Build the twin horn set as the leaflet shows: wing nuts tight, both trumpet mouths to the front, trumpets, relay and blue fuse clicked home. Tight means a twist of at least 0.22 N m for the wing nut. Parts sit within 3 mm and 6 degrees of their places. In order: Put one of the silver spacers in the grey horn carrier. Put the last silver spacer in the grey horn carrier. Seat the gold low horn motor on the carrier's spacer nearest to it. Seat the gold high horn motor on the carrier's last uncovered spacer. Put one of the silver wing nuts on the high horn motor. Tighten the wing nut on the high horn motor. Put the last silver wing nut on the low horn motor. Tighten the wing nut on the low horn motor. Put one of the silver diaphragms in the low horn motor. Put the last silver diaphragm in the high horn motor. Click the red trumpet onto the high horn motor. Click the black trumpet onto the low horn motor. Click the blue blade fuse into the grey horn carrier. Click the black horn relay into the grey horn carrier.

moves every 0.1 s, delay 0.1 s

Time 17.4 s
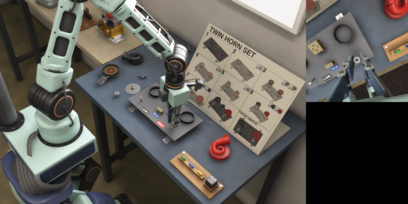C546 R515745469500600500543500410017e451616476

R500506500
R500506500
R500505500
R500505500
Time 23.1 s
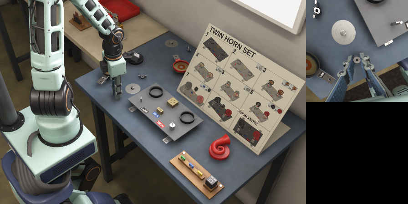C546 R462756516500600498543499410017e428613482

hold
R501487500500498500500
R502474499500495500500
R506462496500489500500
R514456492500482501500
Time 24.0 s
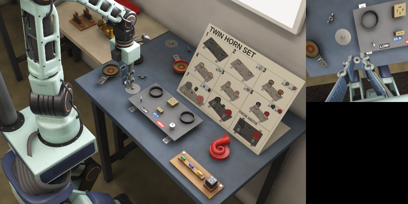C546 R478735507499600500576501435017e429609461

R529511484499489499500
R518513490499495499500
R507509496
R502503499
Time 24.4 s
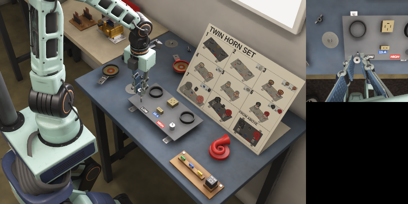C546 R487739502499600499582500443017e432610468

hold
hold
hold
R500502500
R501503500
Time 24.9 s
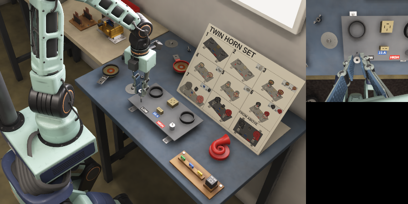C546 R487739502499600499582500443017e432610468

R500505500
R500505500
R500505500
R500505500
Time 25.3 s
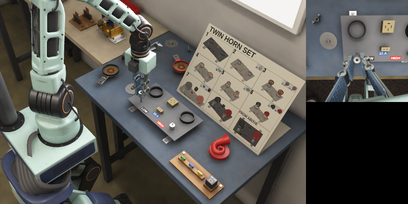C546 R487741502499600499582500443017e433611470

R500505500
R500505500
R500505500
R500506500
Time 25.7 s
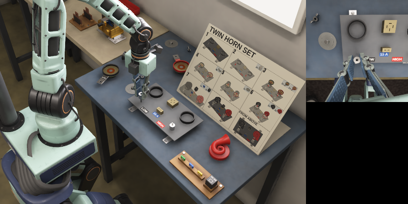C546 R487744502499600499582500443017e434611472

R500505500
R500505500
R500505500
R500505500
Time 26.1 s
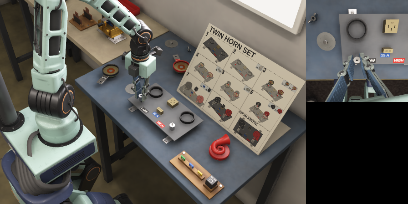C546 R487746502499600499582500443017e435612474

R500505500
R500505500
R500506500
R500506500
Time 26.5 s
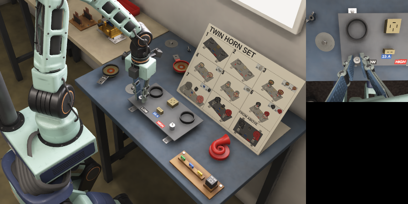C546 R487748502499600499582500443017e436612476

R500505500
R500500500
hold
hold
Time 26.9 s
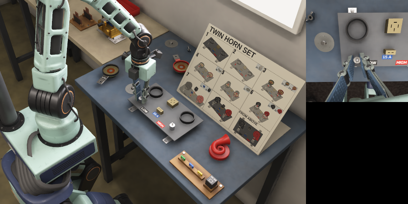C546 R487749502499600499582500443017e436613476

hold
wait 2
R500500500500500500519
hold
hold
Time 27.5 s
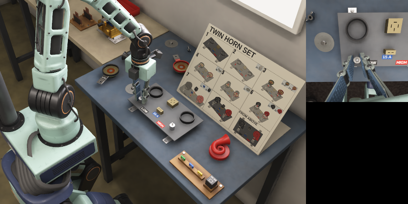C546 R487749502499600499582500443029e436613476

hold
hold
hold
R500485500
R498472503500500500540
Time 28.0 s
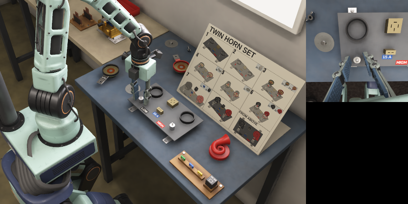C546 R487748502499600498582500443037e435612474

R486475519501499500540
R473485539500498500540
R464494550499497500540
R462500553500496500537
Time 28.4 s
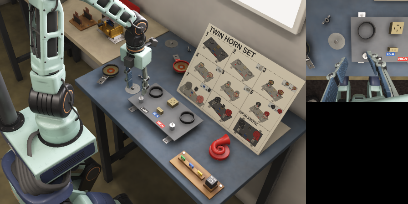C546 R479739513500600499583499445070e430610471

R461503554501496501500
R462505553501496501500
R464507551501497501500
R467509546501497500500e488511530
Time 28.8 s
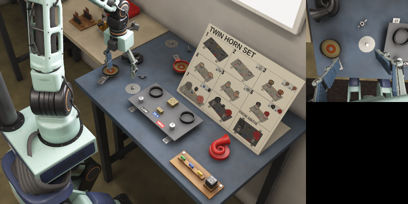C546 R463741536500600498586499450100e426614483

R476511533
R485513521
R494509509501500501500
R499503503
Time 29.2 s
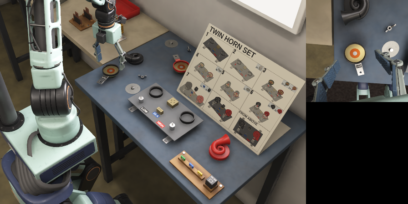C546 R453745549500600499587499451100e423617491

hold
hold
R501510500
R501520500
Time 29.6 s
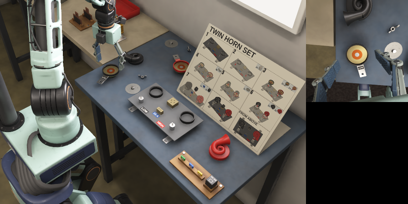C546 R454746549500600499587500451100e424618492

R501523500
R500519500500501500500
R500511500
hold
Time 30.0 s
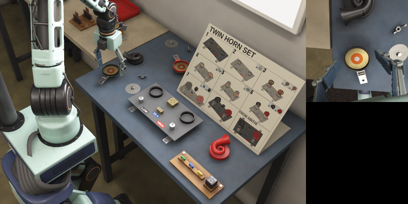C546 R454755549499600499587500451100e424621497

hold
R500500500500500500460
R500500500500500500460
R500500500500500500460
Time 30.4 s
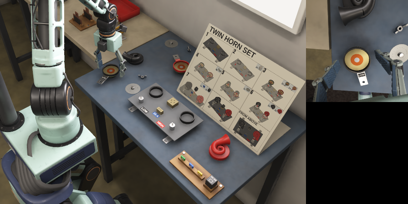C546 R454755549499600499587500451093e425621497

R500500500500500500465
hold
hold
hold
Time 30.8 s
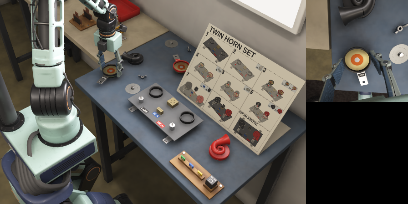C546 R454755549499600499587500451071e425621497

hold
hold
hold
R501487499
R504473497500501500500
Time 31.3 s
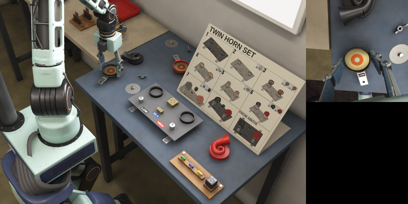C546 R454755549499600499587500451071e424620496

R512462491500504500500
R523460483500508500500
R535466475500510500500
R544477468500510500500
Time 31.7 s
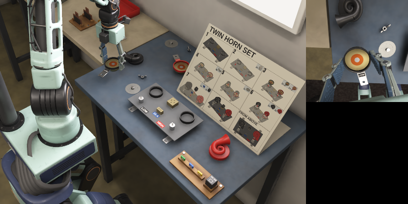C546 R461739544500600500583500444071e426614483

R547488466500510500500
R549495465499510500500
R549500464499510500500
R548503465500510499500e512503505
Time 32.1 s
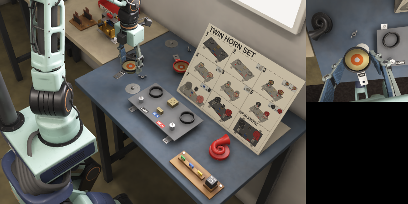C546 R481734529499600500573501432071e432613479

R544507468500508499500e513505509
R537511473499506499500
R526514482499504499500
R514515490
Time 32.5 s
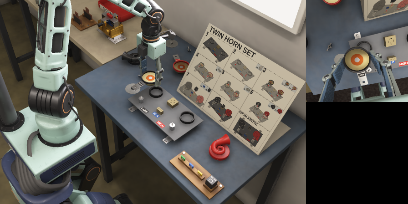C546 R499738516499600500565500424071e439616484

R505510497
hold
R500499500
hold
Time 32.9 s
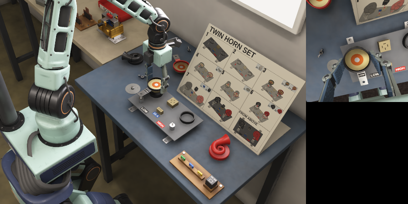C546 R501742515499600499565500424071e440617485

hold
R500501500500501500500
R500503500
R500504500
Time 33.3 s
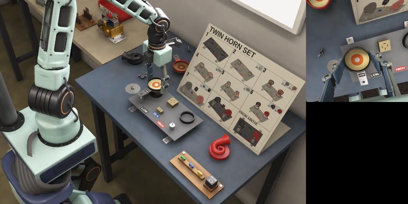C546 R501743515499600499564500423071e440617486

R500504500
R500505500
R500505500
R499504500
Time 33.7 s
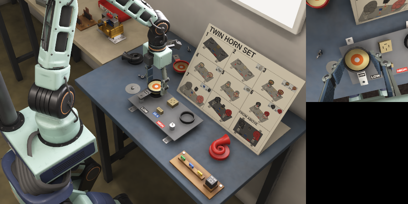C546 R502745515499600499564500423071e441618487

R499504500
R500505500
R500505500
R500504500
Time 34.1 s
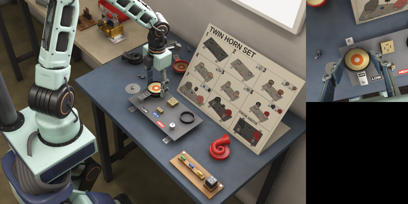C546 R501747515499600499564500423071e442618488

R500503499
R500499500
hold
hold
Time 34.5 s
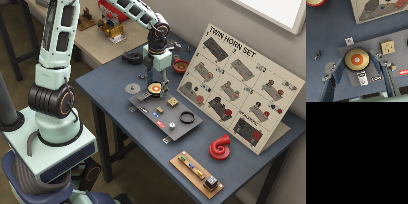C546 R501747515499600499564500423071e442618488

hold
hold
hold
R500500500500500500519
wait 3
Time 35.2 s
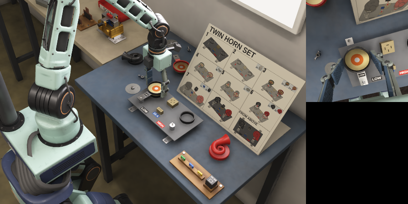C546 R501747515499600499564500423087e442618488

hold
hold
R500488500
R502477503500503500510
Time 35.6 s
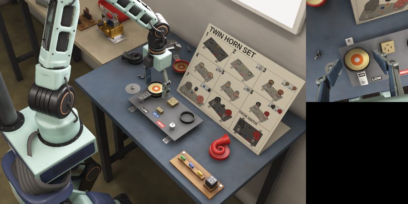C546 R501746515499600499564500423090e441618487

R509479513500515500500
R516488524500528500500
R518495528500535500500
R517497526500537500500
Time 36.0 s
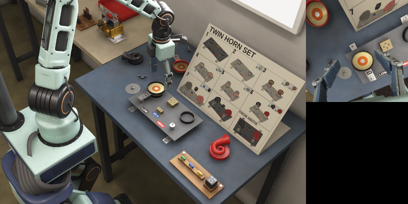C546 R507739523499600499533500406100e441620492

R516499524500538500500
R517500525500538500500
R516500525500537499500e501520527
R516500524500538499500e501521527
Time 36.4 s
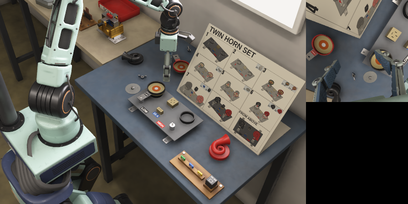C546 R514739534499600499477499403100e443628504

R516500525501538499500e504521524
R517501525501538499500e506522523
R517503524500538500500
R516504524500537500500
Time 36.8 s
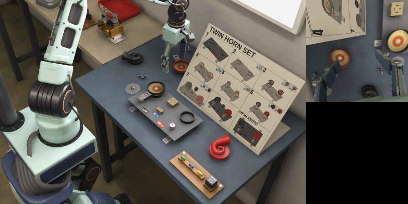C546 R521739545499600499428498431100e445638514

R516507524501537499500
R516510524501535499500
R512514518501522500500
R508516511500510500500
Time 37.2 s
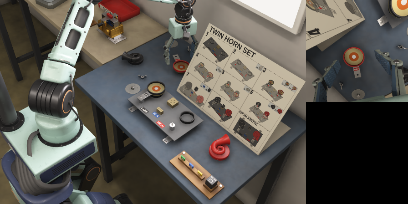C546 R527744554499600499404499471100e451649521

R503510505
R500504502501500499500
R500500500
hold
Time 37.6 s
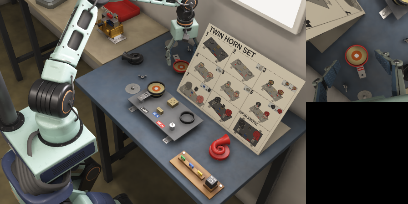C546 R528746555500600499404499473100e451651522

R500501501
R500509501
R501518501
R501521500
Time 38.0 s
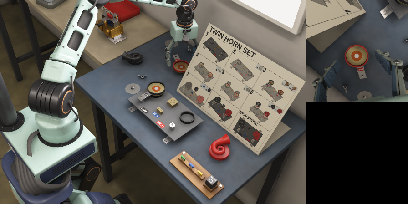C546 R528750556500600499404499473100e452653523

R501518500
R500511500
hold
hold
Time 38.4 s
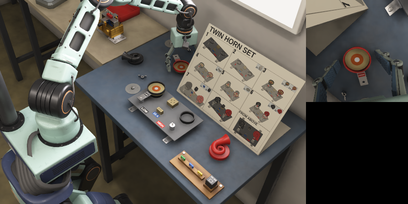C546 R529755556500600499404499473100e453655524

R500499500500501500460
R500500500500501500460
R500500500500500500461
hold
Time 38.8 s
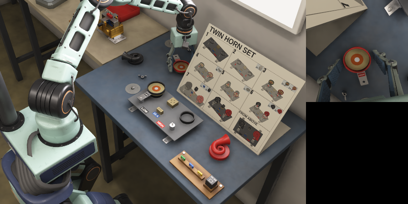C546 R529755556500600499403499474073e453655524

hold
hold
hold
hold
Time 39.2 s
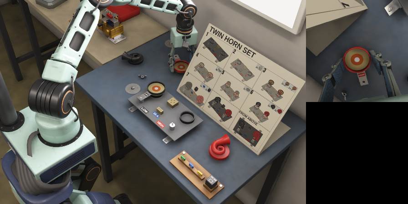C546 R529755556500600499404500474071e453655524

hold
hold
R500486499500498500500e496496499
R498471497500494500500
R491458490500483500500
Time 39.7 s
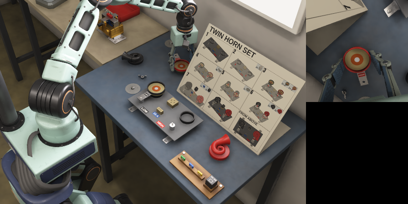C546 R528749555500600500405500470071e451652523

R482455481500472500500
R472464470500464500500
R465480460499461500500
R467492452499459501500
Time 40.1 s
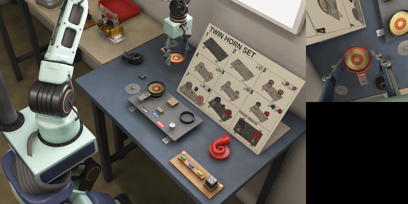C546 R517735543501600500431501428071e441633511

R475497446499460501500
R490500443499460501500
R502500440499459501500e508480466
R515500441499459501500e514487471
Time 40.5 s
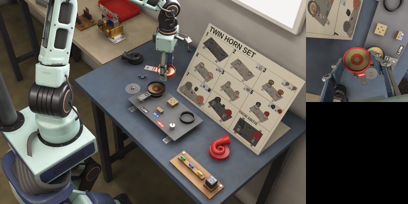C546 R512735519500600500485500401071e440620494

R522500444499460500500e519493475
R527500444499460500500e522496478
R527502446500461500500e524499481
R526506451500466500500
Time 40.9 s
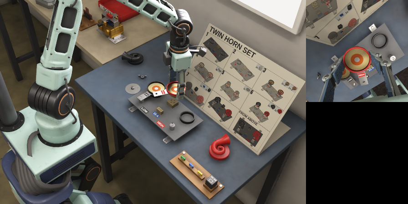C546 R522735495499600500542501409071e449618484

R524511456500473500500
R517515470499484500500
R509515484499494499500
R503509494
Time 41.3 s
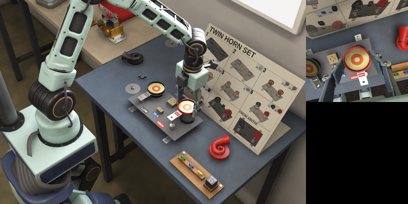C546 R530741481499600500565501424071e458621481

hold
hold
R499499501
hold
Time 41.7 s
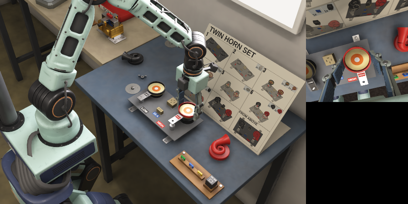C546 R530742481499600500565500424071e458621481

hold
R500501500
R500502501
R500504501
R499504501
